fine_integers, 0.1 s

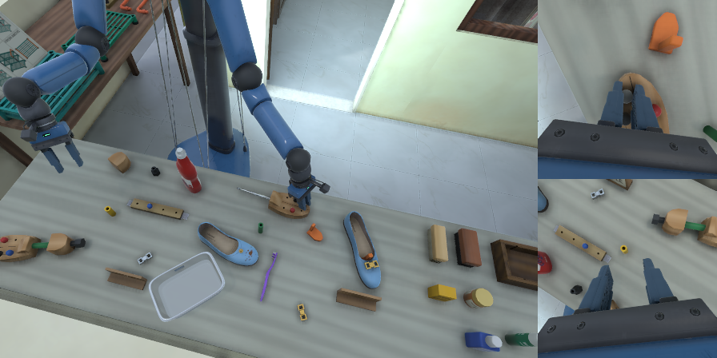R 652 2 235, 31 39 -86, 78 -62 0, 45. L 361 690 51, 10 30 -95, 95 -32 0, 17. Base. Camera 836 719 980, -48 -18 -86, -42 91 5
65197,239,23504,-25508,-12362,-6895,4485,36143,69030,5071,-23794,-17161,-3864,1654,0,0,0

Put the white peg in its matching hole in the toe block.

65080,50,23357,-25508,-12362,-6890,4485,36050,68855,2271,-23914,-17215,-3424,0,0,-5,-2
